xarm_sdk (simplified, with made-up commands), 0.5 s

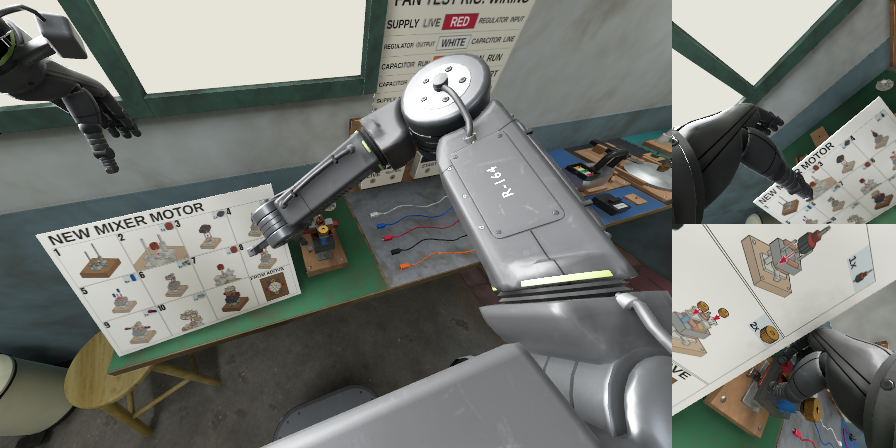R 501 -49 926, 0 -32 -95, 100 -1 0, 15, tips 13 20 104, 16 59 106, 6 37 62, -8 33 55, -18 33 50. L 500 181 1218, 0 0 -100, -100 0 0, 81, tips 13 10 103, 18 -89 104, 3 -90 105, -11 -90 102, -24 -88 86. Base. Camera 130 -17 1384, 63 -21 -75, -31 -95 1
right.set_servo_cartesian([500.8, -49.4, 925.7, 179.9, 18.7, 89.2])
right.set_gripper_position(161)
right.move_thumb(12.9, 19.9, 104.3)
right.move_index(16.4, 59.1, 105.6)
right.move_middle(5.6, 36.6, 62.4)
right.move_ring(-8.4, 33.4, 55.4)
right.move_little(-18.0, 32.9, 49.9)
left.set_servo_cartesian([499.8, 181.2, 1218.1, 179.9, -0.2, -89.9])
left.set_gripper_position(850)
left.move_thumb(12.6, 10.3, 103.3)
left.move_index(17.7, -89.0, 104.3)
left.move_middle(3.3, -89.5, 105.2)
left.move_ring(-10.5, -90.1, 102.1)
left.move_little(-23.7, -87.9, 85.7)
base.move(0.0, 0.0, 0.0)

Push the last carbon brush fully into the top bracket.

right.set_servo_cartesian([502.1, -46.1, 931.6, 179.6, 19.3, 88.0])
right.set_gripper_position(158)
right.move_thumb(12.8, 20.1, 104.3)
right.move_index(9.3, 57.7, 104.6)
right.move_middle(5.6, 36.6, 62.5)
right.move_ring(-8.4, 34.0, 55.2)
right.move_little(-17.7, 32.9, 50.3)
left.set_servo_cartesian([499.6, 178.2, 1218.5, 179.8, 0.0, -89.9])
base.move(0.0, -0.3, -0.1)
